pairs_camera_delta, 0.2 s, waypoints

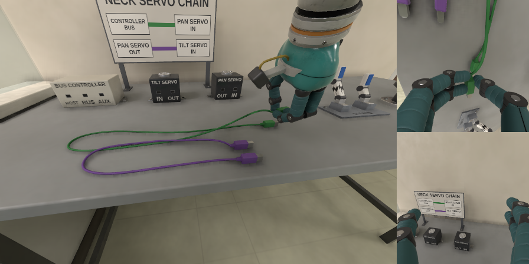R 225 -390 77, -35 -46 82, 94 -20 28, 126, tips 0 -75 146, 12 74 147, -12 74 147. L 176 -39 291, 22 55 81, -24 -77 59, 5, tips 0 23 147, 12 2 137, -12 0 139. Base. Head 14 33. Camera 188, 0 -84 -55

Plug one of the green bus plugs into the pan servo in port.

R: position x=+0 y=+0 z=+0 | L: position x=-1 y=-15 z=+1 rotation rx=-4.0 ry=-1.0 rz=-6.6 grip=-5 thumb thumb_x=+0 thumb_y=-21 thumb_z=-7 index index_x=+0 index_y=+14 index_z=-10 middle middle_x=+0 middle_y=+14 middle_z=-10 | base forward=+0 left=+0 turn_left=+0.0
